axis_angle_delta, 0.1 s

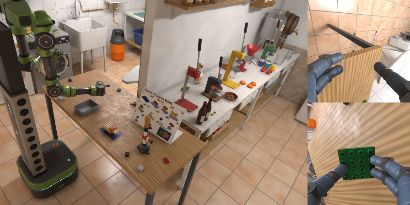R 522 -184 99, 44 47 -77, -31 -72 -62, 38, tips 0 -28 145, 12 27 147, -12 27 146. L 508 420 140, 62 -15 -77, 78 1 62, 51, tips 0 35 145, 12 -34 147, -12 -34 146. Base. Camera -486 -1644 1259, 63 52 -58, 69 -71 12

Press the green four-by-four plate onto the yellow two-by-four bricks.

right position: -3.3 -7.5 1.1; rotation: 0.18 0.04 -0.98 13.8; gripper: 2.3; thumb: 0.0 2.5 -0.9; index: 0.0 -1.9 -0.6; middle: 0.0 -1.8 -0.5
left position: 0.0 0.0 0.0; rotation: 0.72 0.59 0.38 0.1; gripper: 5.1; thumb: 0.0 0.0 0.0; index: 0.0 0.0 0.0; middle: 0.0 0.0 0.0
